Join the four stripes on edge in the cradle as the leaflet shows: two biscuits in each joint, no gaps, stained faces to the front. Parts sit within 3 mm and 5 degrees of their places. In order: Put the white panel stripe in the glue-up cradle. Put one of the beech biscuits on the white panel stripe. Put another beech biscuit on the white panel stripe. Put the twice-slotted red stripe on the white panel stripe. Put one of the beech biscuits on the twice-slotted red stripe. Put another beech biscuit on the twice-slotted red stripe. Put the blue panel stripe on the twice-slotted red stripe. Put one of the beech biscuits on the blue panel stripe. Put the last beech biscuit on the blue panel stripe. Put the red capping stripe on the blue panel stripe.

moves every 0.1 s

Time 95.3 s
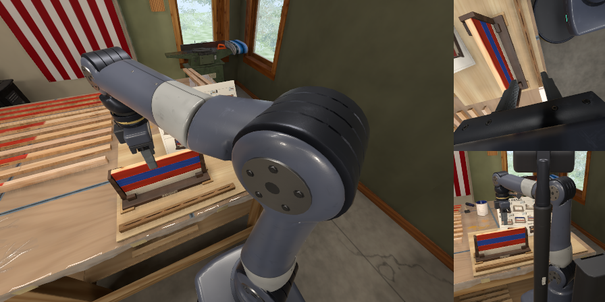C545 R449588329500600501541501409044e516529277

hold
hold
hold
hold
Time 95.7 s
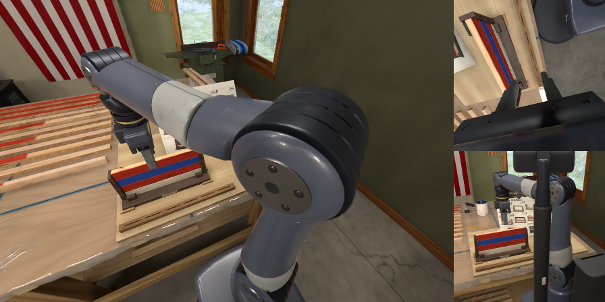C545 R449588329500600501541501409044e516529277

hold
hold
hold
hold
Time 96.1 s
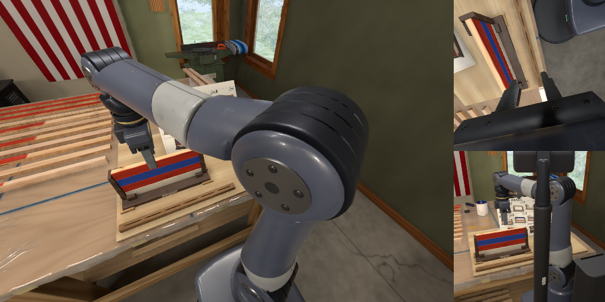C545 R449588329500600501541501409044e516529277

done
